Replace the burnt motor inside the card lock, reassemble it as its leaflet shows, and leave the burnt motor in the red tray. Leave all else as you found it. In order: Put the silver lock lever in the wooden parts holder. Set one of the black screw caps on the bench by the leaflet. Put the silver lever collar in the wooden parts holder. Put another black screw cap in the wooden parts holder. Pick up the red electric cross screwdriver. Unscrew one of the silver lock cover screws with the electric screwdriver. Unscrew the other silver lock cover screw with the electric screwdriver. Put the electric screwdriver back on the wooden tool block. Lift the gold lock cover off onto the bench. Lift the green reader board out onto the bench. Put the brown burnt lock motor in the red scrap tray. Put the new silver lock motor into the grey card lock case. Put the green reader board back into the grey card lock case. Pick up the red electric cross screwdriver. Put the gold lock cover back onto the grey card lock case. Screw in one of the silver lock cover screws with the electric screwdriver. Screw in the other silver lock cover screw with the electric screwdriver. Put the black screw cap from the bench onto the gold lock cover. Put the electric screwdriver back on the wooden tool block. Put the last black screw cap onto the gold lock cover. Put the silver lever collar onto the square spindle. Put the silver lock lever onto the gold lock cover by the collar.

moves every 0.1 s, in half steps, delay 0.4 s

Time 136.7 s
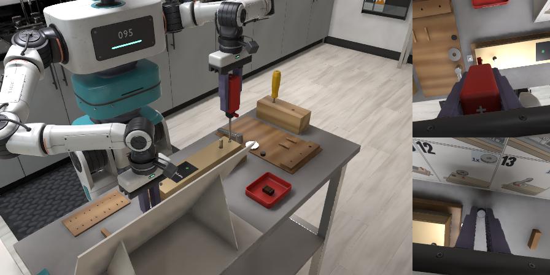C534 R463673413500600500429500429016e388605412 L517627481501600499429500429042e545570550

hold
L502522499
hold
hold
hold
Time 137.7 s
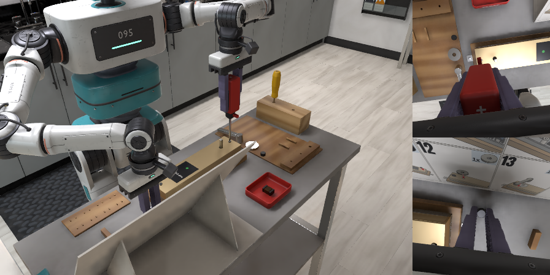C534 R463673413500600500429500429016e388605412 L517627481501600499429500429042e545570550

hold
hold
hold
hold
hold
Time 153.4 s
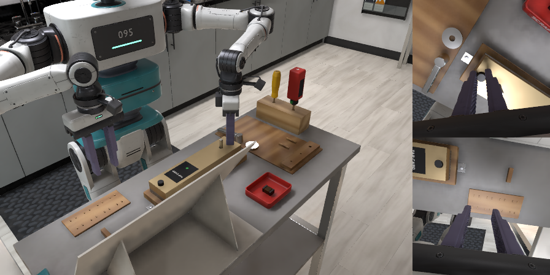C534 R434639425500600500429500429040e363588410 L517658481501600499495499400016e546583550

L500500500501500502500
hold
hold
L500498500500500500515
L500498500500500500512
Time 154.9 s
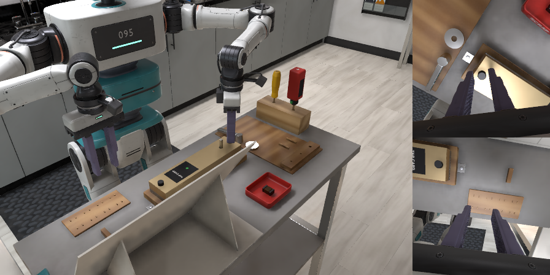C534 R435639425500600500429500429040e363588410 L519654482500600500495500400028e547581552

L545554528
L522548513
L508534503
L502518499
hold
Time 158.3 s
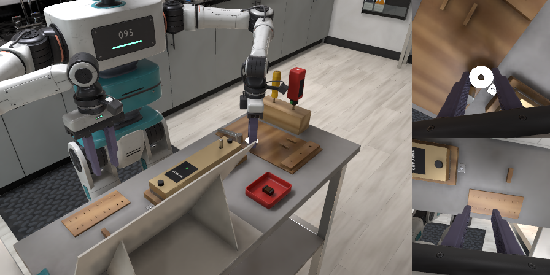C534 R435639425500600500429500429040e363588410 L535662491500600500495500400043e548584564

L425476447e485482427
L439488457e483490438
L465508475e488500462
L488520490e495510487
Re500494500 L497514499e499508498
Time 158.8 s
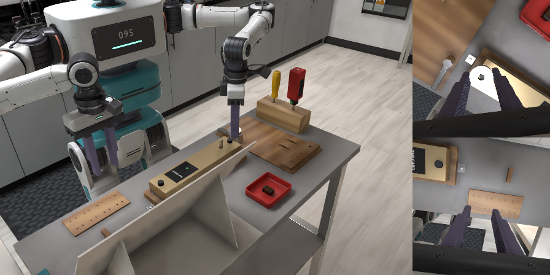C534 R435639425500600500429500429040e363587410 L516648478500600500495500400043e545578545

Le500504500
L500500500
hold
hold
L502504499
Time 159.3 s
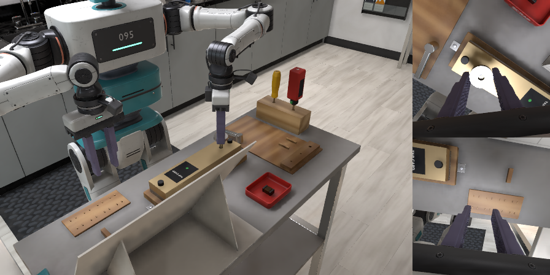C534 R435639425500600500429500429040e363588410 L510649473500600500495500400043e543578540

L502510499
L502512499
L500512500
L500512500
L500510500
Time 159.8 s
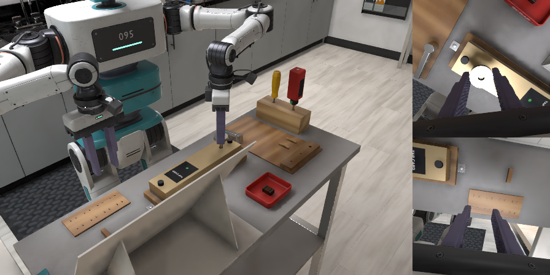C534 R435639425500600500429500429040e363588410 L510650473500600500495500400043e544579540

L500510500
L500512500
L500512500
L500512500
L500512500
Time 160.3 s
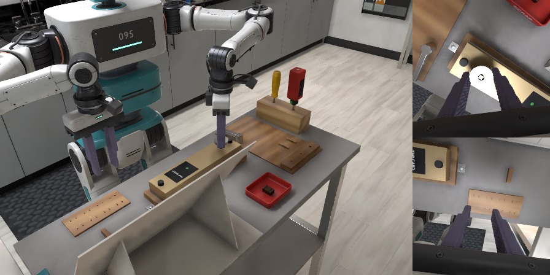C534 R435639425500600500429500429040e363588410 L510653473500600500495500400043e544581540

L500510500
L500510500
L500510500
hold
hold
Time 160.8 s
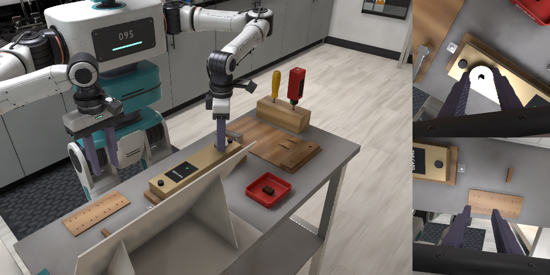C534 R435639425500600500429500429040e363588410 L510657473500600500495500400043e544582540

L500500500500500500514
L500500500500500500507
hold
hold
hold
hold
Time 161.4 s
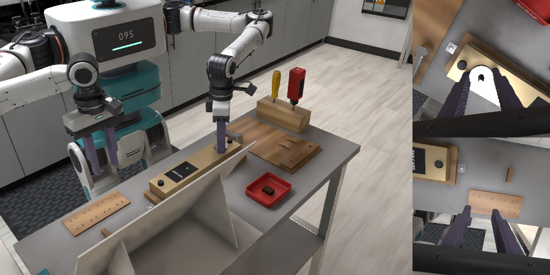C534 R435639425500600500429500429040e363588410 L510658473500600500495500400043e543583540

hold
L500490500
L500478500
L500454500
L501436502
L508452516499512498500
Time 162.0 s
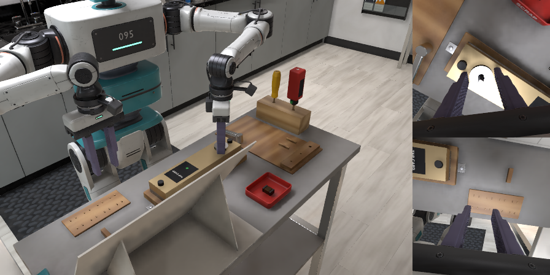C534 R435639425500600500429500429040e363588410 L510658473500600500495500400050e544582540

L519484533498524494486
L528506545497532493500
L528514547497534493500
L527518548498534494500
L526518546498534494500
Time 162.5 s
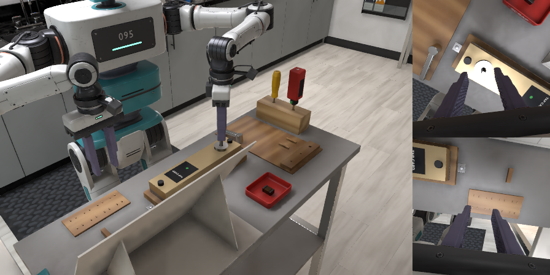C534 R435639425500600500429500429040e363588410 L512647477502600499486499401050e545578545

L528520545497534493500
L527522543499534492500
L525522544499534492500
L524522542497534493500e497502561
L523526538498530494500
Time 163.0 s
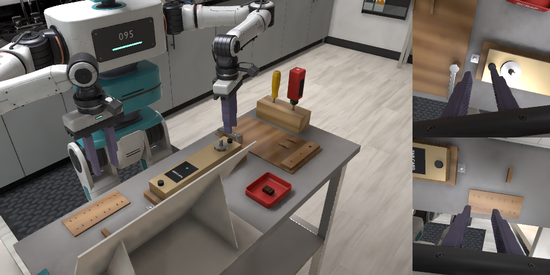C534 R435639425500600500429500429040e363588410 L520651489507600494455498411036e547580561

L518530530499524496500
L509532518499514498500
L505528507
L501518502
hold
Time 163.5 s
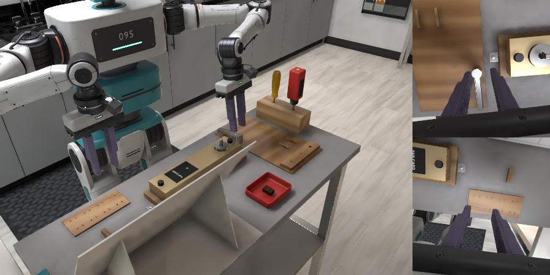C534 R435639425500600500429500429040e363588410 L526658500511599489431500428036e547582576

hold
hold
L502506499
L503516497
L503528497
L503534497
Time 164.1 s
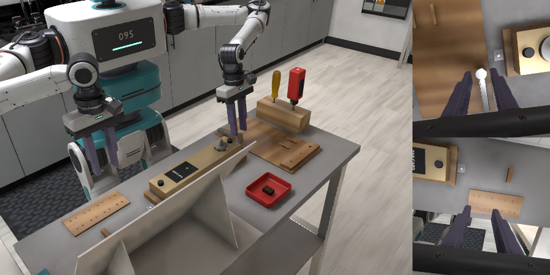C534 R435639425500600500429500429040e363588410 L526662501511599489429500429036e547584577

L504530499499500498500
L502520499
L500510500
hold
hold
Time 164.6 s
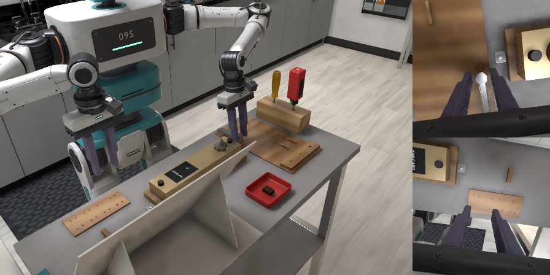C534 R435639425500600500429500429040e363588410 L527669500511599489429500429036e547587576

L502500499500500500464
hold
hold
hold
hold
hold
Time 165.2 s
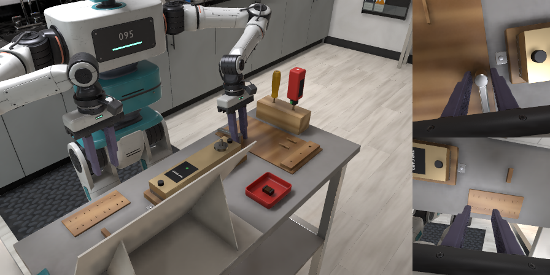C534 R435639425500600500429500429040e363588410 L527671500511599489429500429034e547587576

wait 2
L500486500
L497470499
L491450486503500503500
L481434471507500506500
Re500502500 L468432448507500508500e505468428
L457442431509500507500e501468401
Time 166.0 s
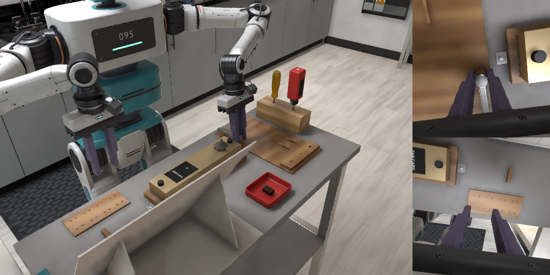C534 R435639425500600500429500429040e363588410 L527669500512599489429500429023e547586576

L451450422510500509500e494476393
L449456421508500510500e485478397
L455466432505502509500
L464478445505502507500
L479500467
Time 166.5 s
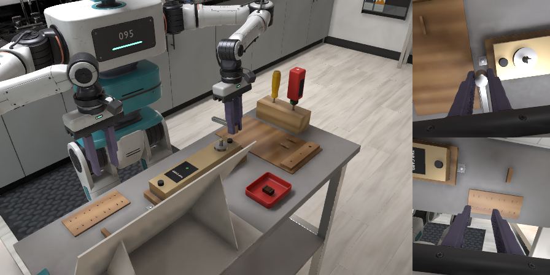C534 R435639425500600500429500429040e363588410 L519652487506600495429501429023e547579555

L493518488
L501516497
L501506502
hold
L500500500
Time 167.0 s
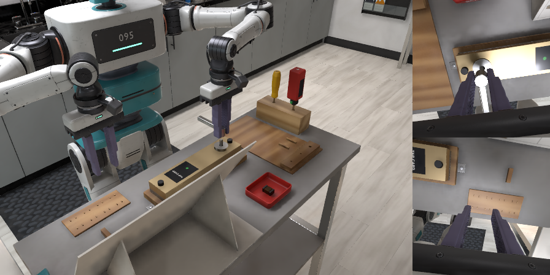C534 R435639425500600500429500429040e363589410 L510648473500600500429500430023e543577540

hold
L500504500503500501500
L500508500
L500510500
L500512500
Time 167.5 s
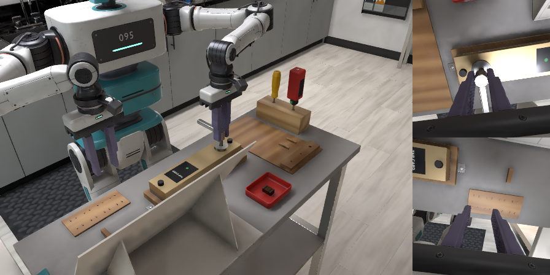C534 R435639425500600500429500429040e363589410 L510649473500600500429500430023e543578541

L500512500
L500510500
L500510500
L500512500
L500512500
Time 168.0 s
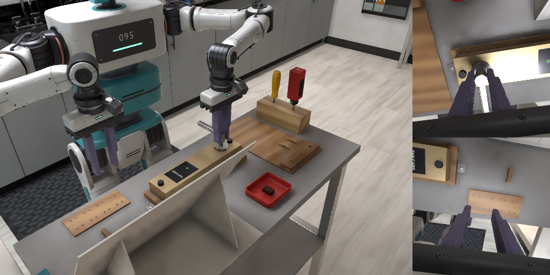C534 R435639425500600500429500429040e363589410 L510652473499600501429500430023e543579540

L500510500
L500510500
L500510500
hold
L500508500
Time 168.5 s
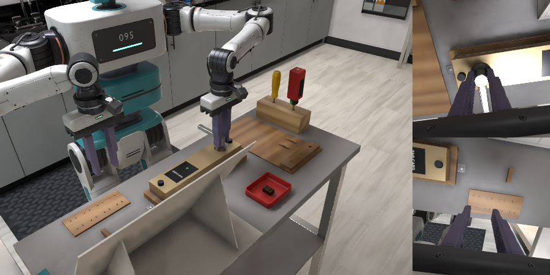C534 R435639425500600500429500429040e363589410 L510655473499600501429500430023e543581540

L500502500
L500500500
L500498500
hold
hold
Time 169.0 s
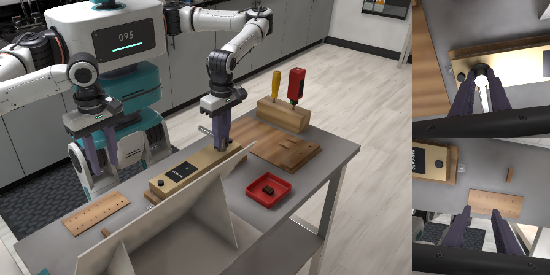C534 R435639425500600500429500429040e363589410 L510655473500600500429500430023e543581540

hold
L500498500500498500515
L500498500500498500513
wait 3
L500492500
L500478500
L498456507
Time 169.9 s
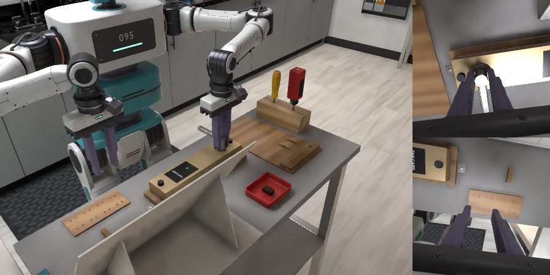C534 R435639425500600500429500429040e363589410 L510655473500600500429500429038e543581540

L498438518500500500504
L499440543
L497456578
L497468593
L497472589e510484577
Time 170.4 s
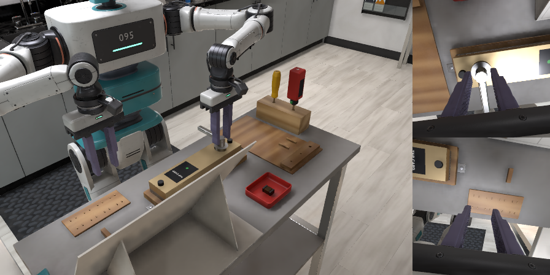C534 R435639425500600500429500429040e363589410 L510648474500600500429500429036e544577542

L498478567
L498486546
L498494524
hold
hold
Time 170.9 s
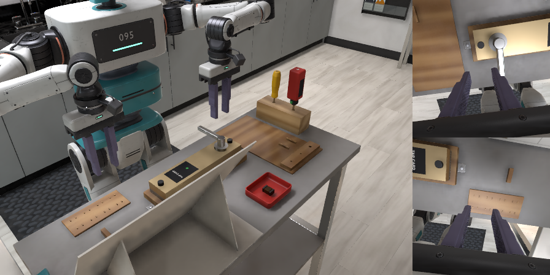C534 R435639425500600500429500429040e363588410 L509637494500600499429500429040e547573561

hold
hold
hold
hold
hold
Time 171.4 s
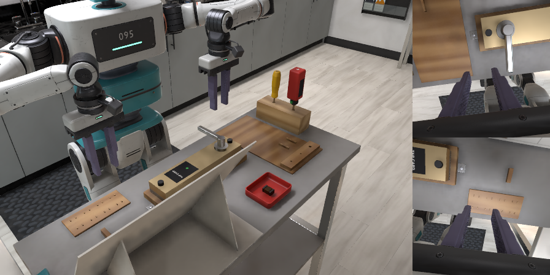C534 R435639425500600500429500429040e363588410 L509636499500600500429500429040e547573564

hold
hold
hold
hold
hold
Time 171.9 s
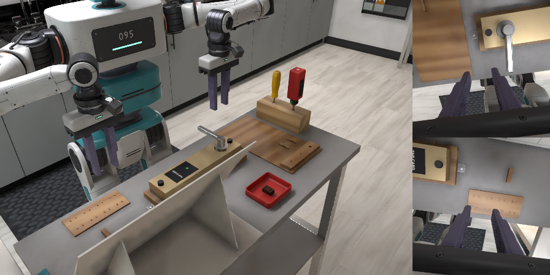C534 R435639425500600500429500429040e363588410 L509636499500600500429500429040e547573563

hold
hold
hold
hold
hold
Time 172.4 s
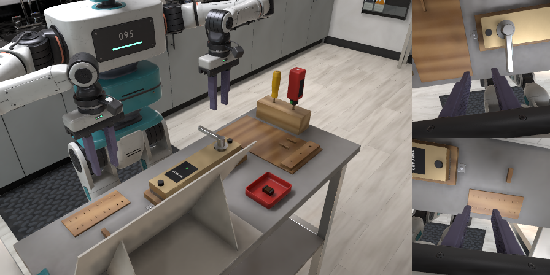C534 R435639425500600500429500429040e363588410 L509636499500600500429500429040e547573563

done
